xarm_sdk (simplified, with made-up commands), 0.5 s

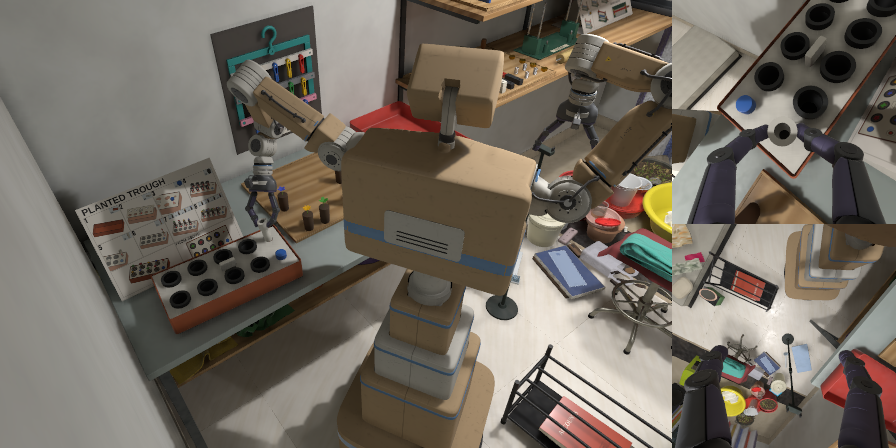R 292 -251 379, 0 0 -100, 0 100 0, 126, tips 0 -74 146, 0 74 147. L -44 531 135, -54 -20 -82, -12 98 -15, 24, tips 0 19 146, 0 -21 146. Base. Camera -948 -227 1127, 66 36 -66, 44 -90 -5
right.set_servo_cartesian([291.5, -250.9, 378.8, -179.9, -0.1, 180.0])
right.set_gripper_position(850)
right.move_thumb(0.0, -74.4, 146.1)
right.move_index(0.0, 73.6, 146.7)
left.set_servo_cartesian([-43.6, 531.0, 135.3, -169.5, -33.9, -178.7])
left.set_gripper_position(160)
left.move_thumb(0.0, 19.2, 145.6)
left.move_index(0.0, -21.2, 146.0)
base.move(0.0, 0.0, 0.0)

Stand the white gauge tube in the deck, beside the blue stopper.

right.set_servo_cartesian([291.6, -251.1, 378.8, -180.0, -0.1, 179.9])
left.set_servo_cartesian([-41.3, 521.2, 127.5, -178.7, -34.3, -173.5])
left.set_gripper_position(63)
left.move_thumb(0.0, 4.8, 140.3)
left.move_index(0.0, 0.2, 137.6)
base.move(-0.2, 0.0, 0.0)
